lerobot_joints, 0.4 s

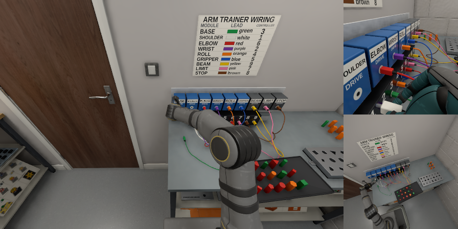R joints 1 31 26 88 103 -65 -16, 622 37 179, 70 -2 -72, -2 -100 0, 3, tips 13 27 104, 13 48 106, 5 37 55. Torso joints 534. Base. Camera 25 158 667, 77 -1 -63, -1 -100 0
{"j1.pos": 0.6, "j2.pos": 31.4, "j3.pos": 25.8, "j4.pos": 88.1, "j5.pos": 103.5, "j6.pos": -65.1, "j7.pos": -16.1, "grip.pos": 4, "thumb_x.pos": 13.2, "thumb_y.pos": 27.1, "thumb_z.pos": 104.1, "index_x.pos": 13.3, "index_y.pos": 48.5, "index_z.pos": 105.5, "middle_x.pos": 5.5, "middle_y.pos": 36.9, "middle_z.pos": 54.7, "t1.pos": 533.7, "forward.pos": 0.0, "left.pos": 0.0, "turn_left.pos": 0.0}

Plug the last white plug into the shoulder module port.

{"j1.pos": -1.4, "j2.pos": 37.6, "j3.pos": 24.6, "j4.pos": 78.7, "j5.pos": 103.0, "j6.pos": -68.8, "j7.pos": -16.3, "grip.pos": 0, "thumb_x.pos": 14.8, "thumb_y.pos": 36.7, "thumb_z.pos": 101.5, "index_x.pos": 14.8, "index_y.pos": 39.5, "index_z.pos": 102.0, "middle_x.pos": 5.5, "middle_y.pos": 37.4, "middle_z.pos": 54.2, "t1.pos": 533.8, "forward.pos": 0.0, "left.pos": 0.1, "turn_left.pos": 0.0}
